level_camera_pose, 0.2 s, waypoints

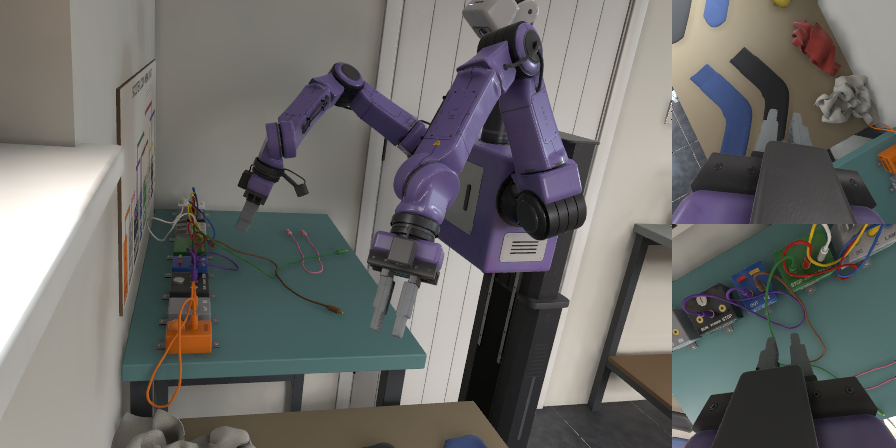R -165 407 1193, -33 94 0, 1 0 100, 20. L 109 356 678, -20 84 -51, -93 1 37, 20. Base. Camera 1349, 3 31 95, 99 -11 0
R459602548467594500501500600020 L527589419480584449407501537020 B500500500

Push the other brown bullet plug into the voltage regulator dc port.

R473600538502600500519499598020 L527589420
